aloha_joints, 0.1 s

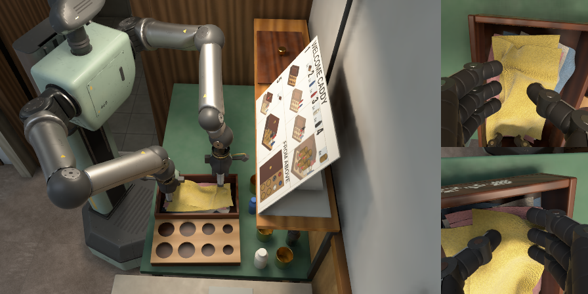R joints 107 37 -124 122 -50 9 56, 404 -104 862, -13 25 -96, -42 86 28, 27, tips 0 -23 145, 23 21 147, 0 21 147, -23 21 147. L joints 109 1 -117 78 -67 24 -76, 564 -20 926, -1 -1 -100, 45 -89 0, 26, tips 0 22 145, 23 -21 147, 0 -21 147, -23 -21 146. Torso joints 703. Base. Camera 908 -696 2065, -28 55 -78, 89 45 0
[1.902, 0.019, -2.039, 1.364, -1.174, 0.423, -1.321, 0.20, 0.000, 0.022, 0.145, 0.023, -0.021, 0.147, 0.000, -0.021, 0.147, -0.023, -0.021, 0.146, 1.874, 0.642, -2.158, 2.128, -0.869, 0.164, 0.981, 0.21, 0.000, -0.023, 0.145, 0.023, 0.021, 0.147, 0.000, 0.021, 0.147, -0.023, 0.021, 0.147, 0.703, 0.000, 0.000, 0.000]

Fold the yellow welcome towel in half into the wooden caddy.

[1.902, 0.019, -2.039, 1.364, -1.174, 0.423, -1.321, 0.21, 0.000, 0.023, 0.145, 0.023, -0.021, 0.147, 0.000, -0.021, 0.147, -0.023, -0.021, 0.146, 1.870, 0.643, -2.160, 2.126, -0.868, 0.159, 0.978, 0.22, 0.000, -0.023, 0.145, 0.023, 0.021, 0.147, 0.000, 0.022, 0.147, -0.023, 0.022, 0.147, 0.703, 0.000, 0.000, 0.000]
